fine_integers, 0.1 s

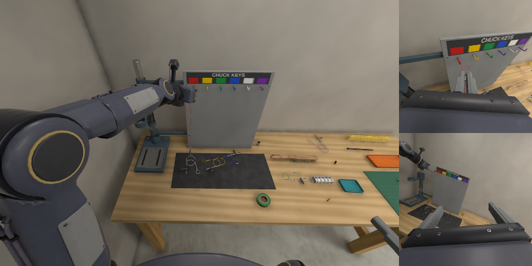R 173 -386 479, 98 18 -7, 20 -90 38, 110. L 650 36 445, 82 -35 -46, -40 -92 0, 5. Base. Head 0 44. Camera 54 -1 792, 72 0 -69, 0 -100 0
17339,-38575,47928,21089,6245,20400,11000,65035,3566,44531,24634,-5057,15010,463,0,0,0,9,7606

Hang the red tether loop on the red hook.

17353,-38563,47929,21074,6249,20406,11000,65025,3567,44540,24635,-5057,15005,3,0,1,0,17,7592
